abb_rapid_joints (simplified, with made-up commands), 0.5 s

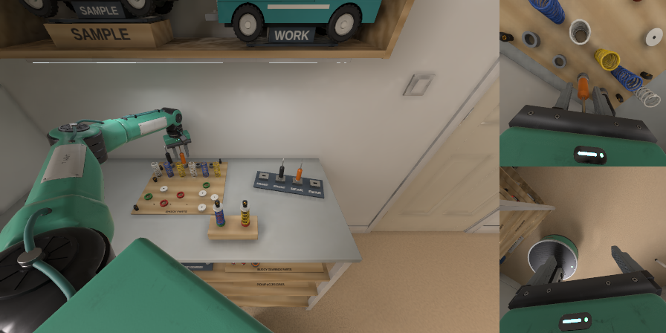R joints 12 78 -16 125 -102 93 -142, 414 -427 145, 0 0 -100, 0 -100 0, 110. L joints 78 67 -93 56 94 -76 48, 586 708 82, -1 0 -100, -87 50 1, 40. Torso joints 661. Base. Head 31 41. Camera 127 44 660, 64 38 -66, 51 -86 0
T_ROB_R: MoveAbsJ [11.6,77.8,-16.2,125.3,-102.2,93.4,-142.2], v10, fine, tool0;
T_ROB_R: g_MoveTo 110.0;
T_ROB_L: MoveAbsJ [77.8,67.4,-93.0,55.6,94.2,-75.8,47.7], v10, fine, tool0;
T_ROB_L: g_MoveTo 39.6;
Set_torso [661.0];
Set_base [0.0,0.0,0.0];
Set_head [30.7,41.4];

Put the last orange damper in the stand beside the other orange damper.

T_ROB_L: MoveAbsJ [77.3,67.5,-92.9,55.9,94.1,-74.9,48.5], v10, fine, tool0;
T_ROB_L: g_MoveTo 0.0;
Set_base [0.0,-0.1,0.0];
Set_head [30.5,41.4];
